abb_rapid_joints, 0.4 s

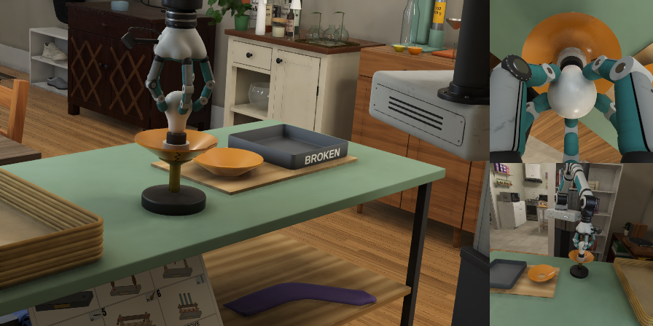R joints -46 43 84 0 53 118, 493 443 211, 0 0 -100, 30 -95 0, 52, tips 0 -33 146, 32 -10 146, 20 28 146, -20 27 146, -31 -10 146. Torso joints 796. Camera -991 922 554, 88 -37 -28, -37 -93 7
MoveAbsJ [-45.6,43.0,83.7,-0.2,53.1,118.4], vmax, fine, tool0;
g_MoveTo 51.6;
Set_thumb [0.0,-33.1,145.8];
Set_index [32.4,-10.3,145.7];
Set_middle [20.0,28.0,145.9];
Set_ring [-20.0,27.3,146.4];
Set_little [-31.3,-10.4,146.1];
Set_torso [796.4];

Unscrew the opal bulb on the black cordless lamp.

MoveAbsJ [-45.6,43.1,83.5,0.2,53.4,77.7], vmax, fine, tool0;
g_MoveTo 36.8;
Set_thumb [0.0,-20.9,140.6];
Set_index [16.3,-4.8,138.7];
Set_middle [9.1,13.1,138.5];
Set_ring [-7.8,10.6,137.2];
Set_little [-13.0,-3.8,138.0];
